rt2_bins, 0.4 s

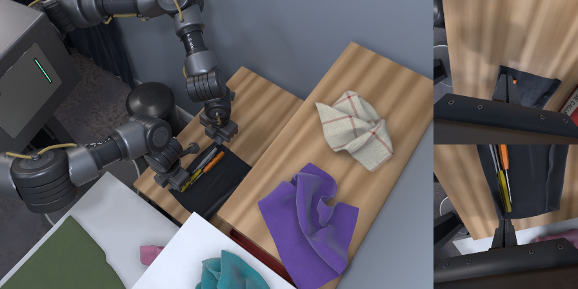R 550 10 865, -1 0 -100, 97 -23 -1, 2. L 600 208 850, 0 0 -100, 97 -23 0, 2. Base. Camera 858 -269 1842, -23 41 -88, 90 44 -3

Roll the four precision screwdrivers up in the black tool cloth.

0 137 126 122 128 127 129 249 134 126 124 128 128 128 248 128 128 128
